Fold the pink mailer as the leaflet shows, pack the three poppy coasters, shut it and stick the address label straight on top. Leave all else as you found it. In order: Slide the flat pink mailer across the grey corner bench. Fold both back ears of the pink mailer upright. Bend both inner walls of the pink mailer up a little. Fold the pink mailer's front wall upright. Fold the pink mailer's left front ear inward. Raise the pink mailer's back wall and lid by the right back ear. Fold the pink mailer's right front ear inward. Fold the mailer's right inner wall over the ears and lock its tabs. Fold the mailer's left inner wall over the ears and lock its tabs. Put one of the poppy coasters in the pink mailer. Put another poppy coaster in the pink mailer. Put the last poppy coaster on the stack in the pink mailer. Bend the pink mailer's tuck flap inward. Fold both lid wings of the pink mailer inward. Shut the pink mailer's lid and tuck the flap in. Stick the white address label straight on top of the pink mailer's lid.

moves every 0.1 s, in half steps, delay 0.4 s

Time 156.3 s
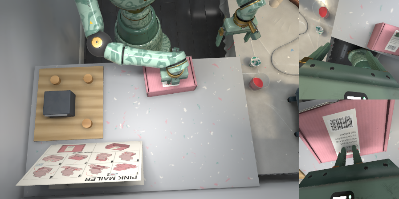C575 R527756337500600500599500516020e457694351 L588722369502599486401500484110e593693443

hold
R496456502500500500540
R488414506500500500540
R462410516500500500540
R433434526500500500540
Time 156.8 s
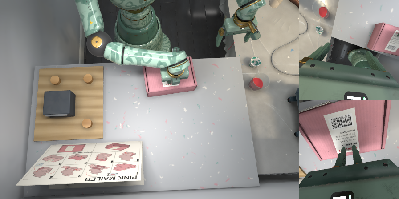C575 R528753336500600500599500516020e457693351 L588722368502599486401500484110e593693443

R414454531500500500540
R405466537502500501512
R402472537
R400474538
R400474538
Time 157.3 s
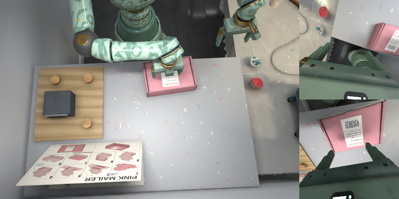C575 R515735340500600499599500516109e443683346 L588722368502599486401500484110e593693443

R407476536
R441484522
R477494510
R498500503
hold
